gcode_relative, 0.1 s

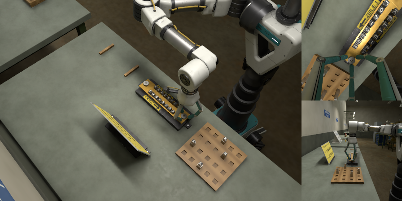R 450 2 54, -1 0 -100, -97 -24 1, 31, tips 0 -22 199, 18 11 199, -20 11 199. Base. Camera 878 383 1090, -29 -43 -85, -83 56 0

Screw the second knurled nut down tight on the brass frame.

G91 G1 X0.0 Y0.0 Z0.0 A0.0 B-0.2 C10.3 S31.4
